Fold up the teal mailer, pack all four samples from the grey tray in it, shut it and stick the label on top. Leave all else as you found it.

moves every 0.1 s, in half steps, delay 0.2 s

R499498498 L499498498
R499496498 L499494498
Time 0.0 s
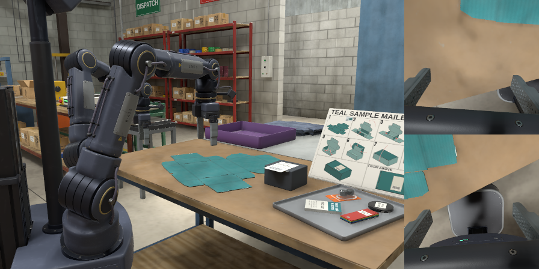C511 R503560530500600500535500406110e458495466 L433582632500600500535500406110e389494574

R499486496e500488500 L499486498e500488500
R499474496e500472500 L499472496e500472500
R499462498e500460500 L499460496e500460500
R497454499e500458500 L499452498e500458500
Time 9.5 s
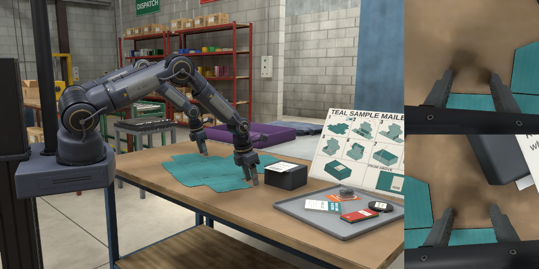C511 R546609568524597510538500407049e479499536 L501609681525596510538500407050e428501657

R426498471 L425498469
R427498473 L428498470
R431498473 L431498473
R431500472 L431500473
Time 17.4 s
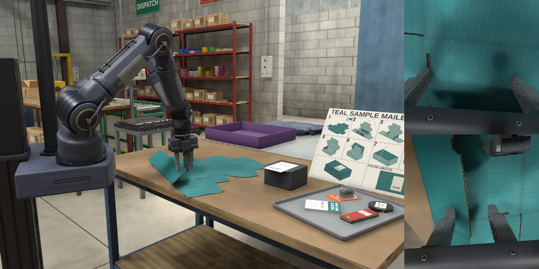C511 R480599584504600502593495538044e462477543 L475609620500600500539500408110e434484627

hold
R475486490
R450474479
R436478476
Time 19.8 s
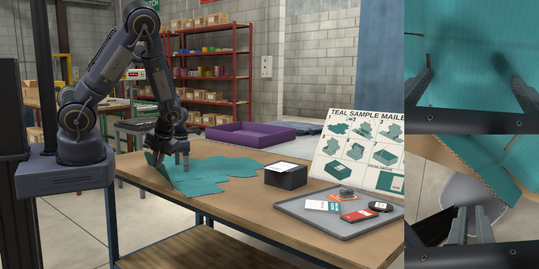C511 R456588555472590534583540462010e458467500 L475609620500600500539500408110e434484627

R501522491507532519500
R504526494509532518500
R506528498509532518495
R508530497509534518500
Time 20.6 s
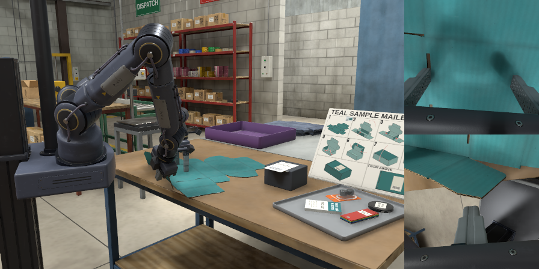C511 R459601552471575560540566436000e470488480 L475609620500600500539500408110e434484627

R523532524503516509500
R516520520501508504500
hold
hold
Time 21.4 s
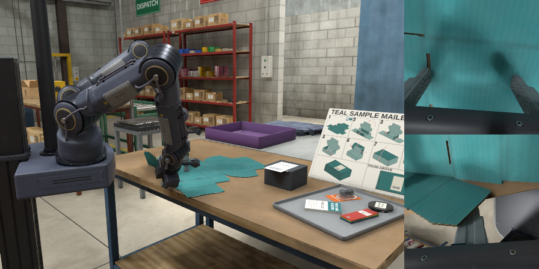C511 R464606556474571566527571434000e474498477 L475609620500600500539500408110e434484627

R550494516499498503500
R545490526499498503500
R539486537
R528486543500498500500
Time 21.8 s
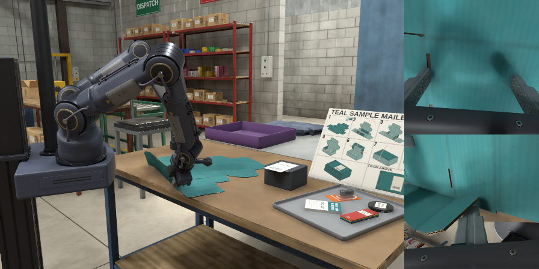C511 R474606558472571565527571435000e476497482 L475609620500600500539500408110e434484627

R520488550500498500500
R509490554
R496492554499500503500
R485496552499498503500
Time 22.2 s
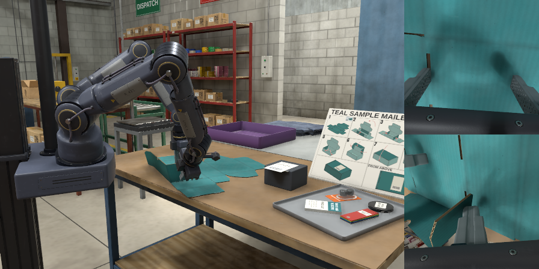C511 R480603568470571564527571435000e478496490 L475609620500600500539500408110e434484627

R476500551
R467502544500498500500
R458506536501498502500
R450510526
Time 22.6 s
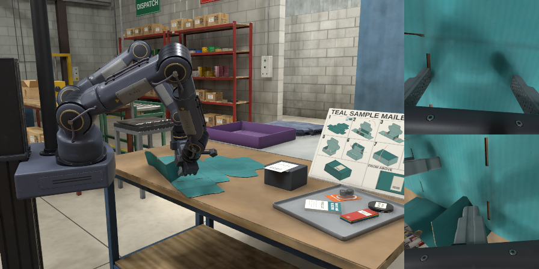C511 R475603579469571563528570434000e481497499 L475609620500600500539500408110e434484627

R450512515
R467506508
hold
R497500499
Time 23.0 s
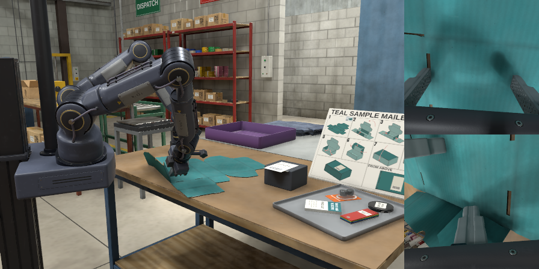C511 R467605583468571563527571435000e482499501 L475609620500600500539500408110e434484627

hold
R498500501498498501500
R502498499
R526492491500500500500
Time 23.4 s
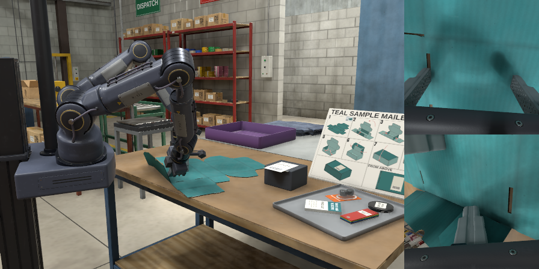C511 R466605583468571563527571435000e483500501 L475609620500600500539500408110e434484627

R554486479501502497500
R563486461501502497500
R553490447499502498500
R542494438497504497500
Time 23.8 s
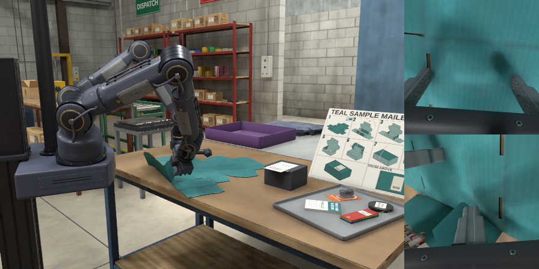C511 R475603579469571563528571435000e481497499 L475609620500600500539500408110e434484627

R538496440494504494500
R550490457481502490500
R569484473471502485516
R571486496469502484500
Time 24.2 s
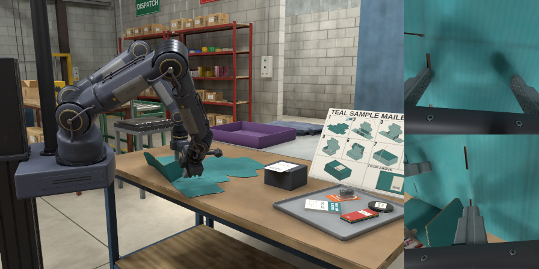C511 R486602567473576559529565430000e478492496 L475609620500600500539500408110e434484627

R565492509467502484537
R550500522470500487500
R538504529473500488540
R532508531475500490500
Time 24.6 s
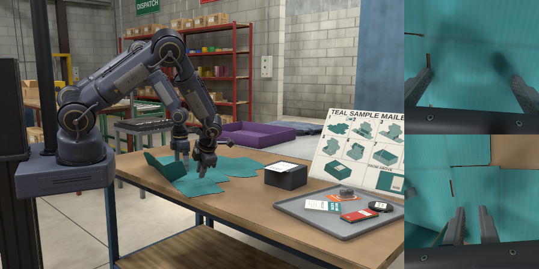C511 R498600567482588543534547418024e475485508 L475609620500600500539500408110e434484627

R530508532475500490532
R532508529475500490500
R532506529477500489528
R532506531477500489500
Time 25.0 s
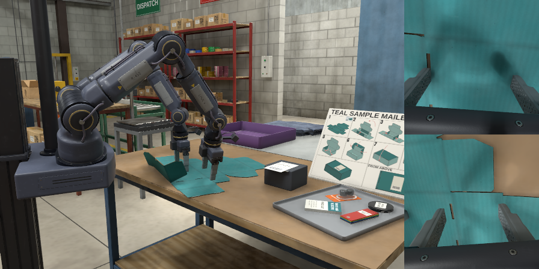C511 R506602574489597524537526411078e473484531 L475609620500600500539500408110e434484627

R530508532477500489518
R523516528480500492500
R516524522485500495500
R508518512492500496500
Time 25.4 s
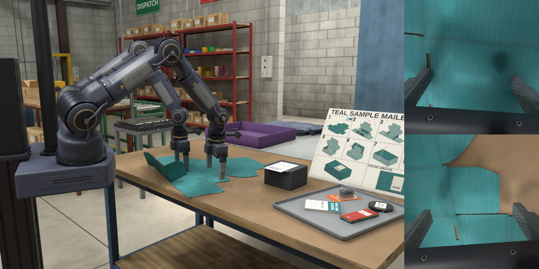C511 R512604581496600508538509408110e470489546 L475609620500600500539500408110e434484627

hold
hold
hold
R496508501
R495518504
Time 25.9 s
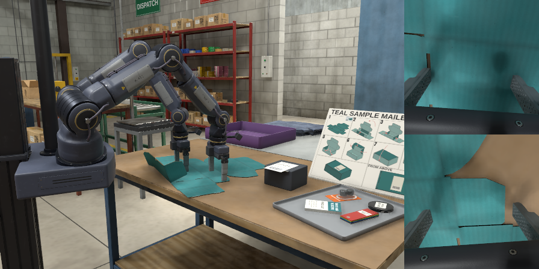C511 R514606582498600505538505408110e469491550 L475609620500600500539500408110e434484627

R495516504
R498508505
R496502508
R494500513
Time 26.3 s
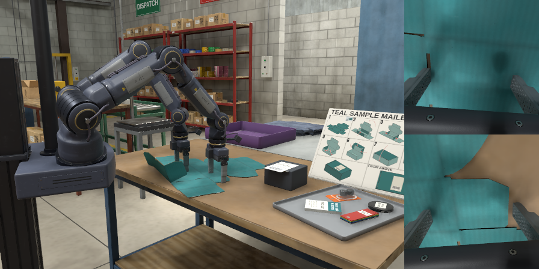C511 R513609583498600505538505408110e470493551 L475609620500600500539500408110e434484627

hold
R496498506
R496494506
R496490506
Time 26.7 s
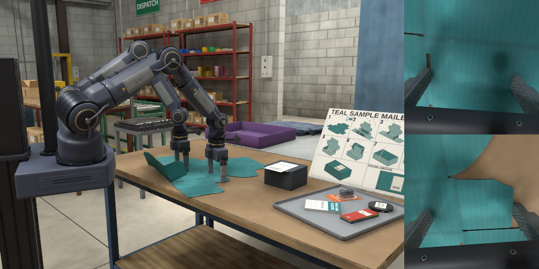C511 R513609584498600504538504408110e469493552 L475609620500600500539500408110e434484627

R494484508
R494482508
R495482510
R493480511
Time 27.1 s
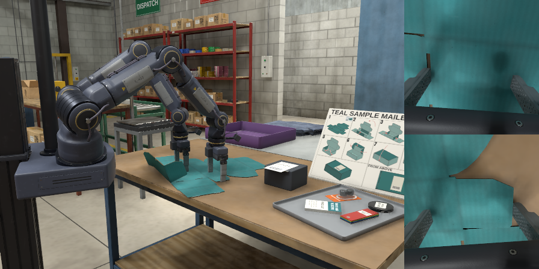C511 R513608584498600504538504408110e469492552 L475609620500600500539500408110e434484627

R492478513
R494482513
R497494503504500501500
R502506493507500502500
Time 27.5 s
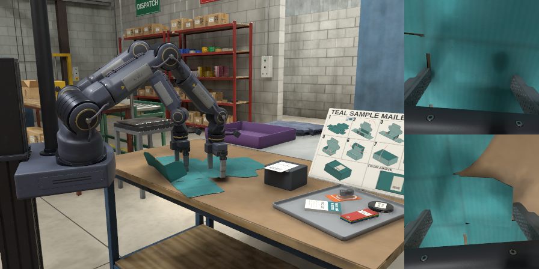C511 R512603585498600503538504408110e467489552 L475609620500600500539500408110e434484627

R504518486510500505500
R504526488513500506500
R502520493515500505500
R497508503515500505500
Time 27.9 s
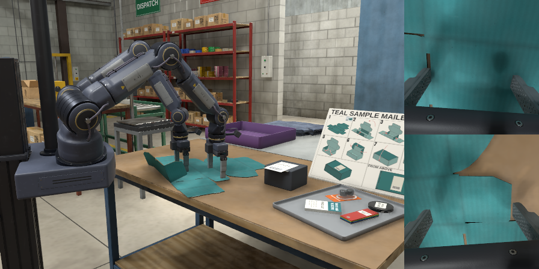C511 R513605584497600507538508408110e469490549 L475609620500600500539500408110e434484627

R496496506514500504500
R494490508515500505500
R494478513515500505500
R492462513513500506500
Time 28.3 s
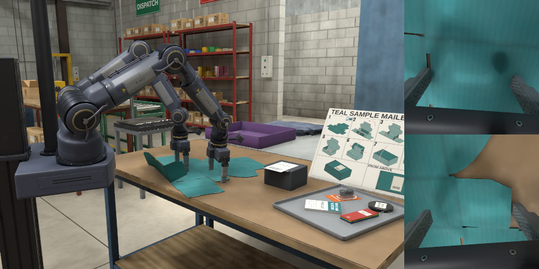C511 R513607584493598517538518409110e474492542 L475609620500600500539500408110e434484627

R490456520510500505500
R487458528505500502495e485478505
R483464536500500500500
R481472541499500498477
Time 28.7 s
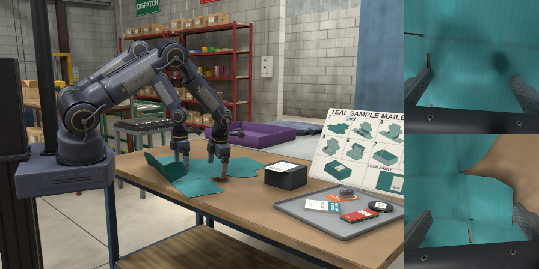C511 R512600585490596525536527411110e473488537 L475609620500600500539500408110e434484627

R483482536500500500500
R486488533500500500469
R489496529
R488506527500500500477
